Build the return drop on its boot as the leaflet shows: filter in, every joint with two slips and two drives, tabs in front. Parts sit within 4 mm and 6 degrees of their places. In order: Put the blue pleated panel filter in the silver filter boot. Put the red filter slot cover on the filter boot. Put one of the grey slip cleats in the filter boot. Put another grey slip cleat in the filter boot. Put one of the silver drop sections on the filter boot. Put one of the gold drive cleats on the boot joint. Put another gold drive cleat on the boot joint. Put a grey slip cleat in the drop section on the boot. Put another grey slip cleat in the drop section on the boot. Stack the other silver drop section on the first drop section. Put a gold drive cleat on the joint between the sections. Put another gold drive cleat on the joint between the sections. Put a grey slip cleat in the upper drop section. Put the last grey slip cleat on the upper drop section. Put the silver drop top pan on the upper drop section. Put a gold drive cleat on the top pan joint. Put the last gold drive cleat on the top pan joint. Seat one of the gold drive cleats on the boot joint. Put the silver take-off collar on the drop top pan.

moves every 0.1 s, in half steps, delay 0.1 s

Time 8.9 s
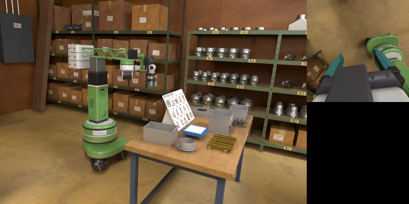C513 R499606899500600500446500416094e420557922

hold
E492499
E471497
E440494
E408491
E381488
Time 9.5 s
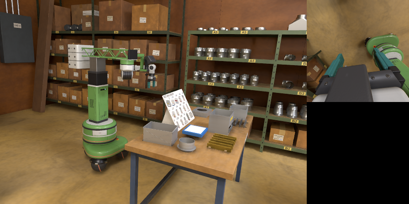C513 R499606899500600500446500416094e420557922

E362486
E354485
E356486
E370487
E394490
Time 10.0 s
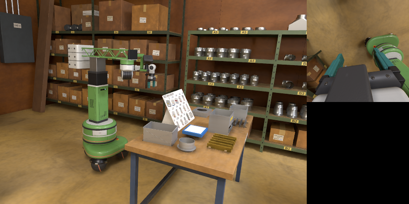C513 R499606899500600500446500416094e420557922

E426493
hold
hold
hold
hold
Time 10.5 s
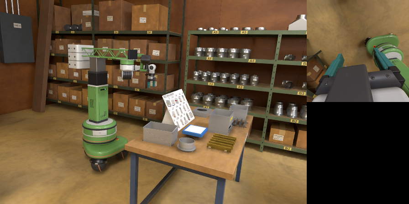C513 R499606899500600500446500416094e420557922

hold
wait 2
R500496500
R500486500e500488500
R500472500e500472500
R500458500e500460500
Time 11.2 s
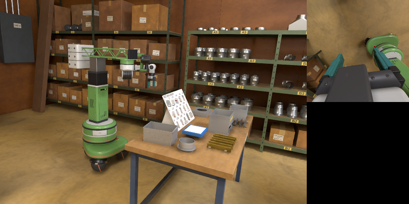C513 R499603899500600500446500416094e420554922

R500452500e500456500
R500452500e500458500
R500460500e500462500
R500468500e500466500
R500470500e500468500
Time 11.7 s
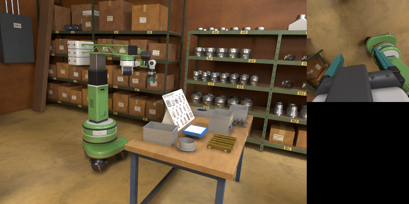C513 R499593899500600500446500416094e420545922

R498470500e500470500
R498462498e500464500
R500458498e500458500
R500466500e500462500
R500482500e500476500
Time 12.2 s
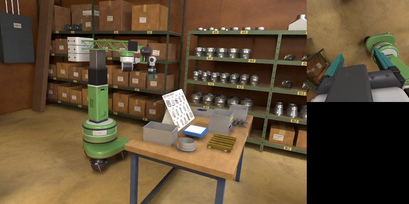C513 R499583899500600500446500416094e420534922

hold
hold
hold
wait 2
B500499501
B501495505
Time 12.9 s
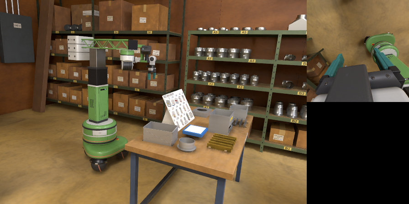C513 R499582899500600500446500416094e420533922

B502489512
B503482520
B504476528
B506469535
B507462542
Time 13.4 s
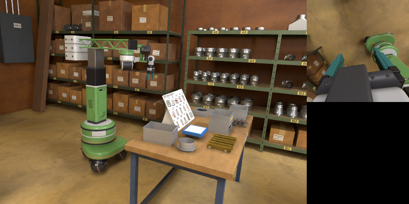C513 R494582900500600500451500413094e414533918

B508457549
B510452555
B511447561
B512442566
B513438569
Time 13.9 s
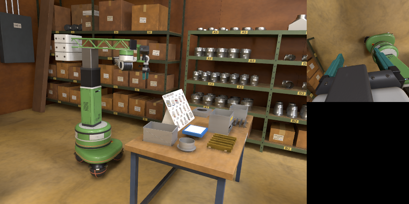C513 R477582901500600500472500404094e393533898

B514436572
B515434575
B515432577
B516431578
B516431578
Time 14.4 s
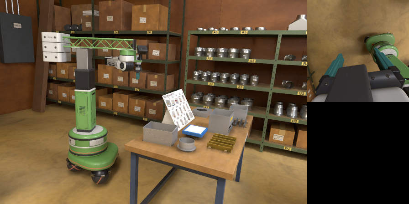C513 R455582895500600500500500400094e375533868

B515432578
B515433576
B514435574
B513438571
B513441566
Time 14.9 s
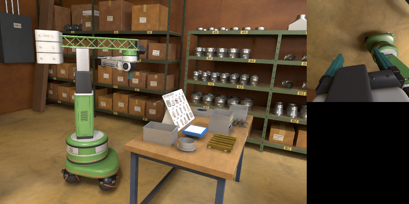C513 R434582884500600500529500404094e366533835

B512445562
B510450557
B509455551
B508461545
B506467538
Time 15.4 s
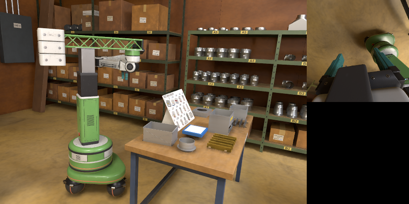C513 R422582872500600500550500413094e366533811

B505473530
B504479523
B502486515
B501493507
B499498503
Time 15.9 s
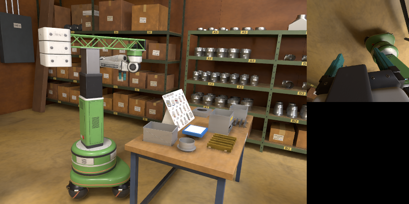C513 R418582866500600500558500418094e367533801

B497499502
B494497503
B491496505
B488495506
B486493508
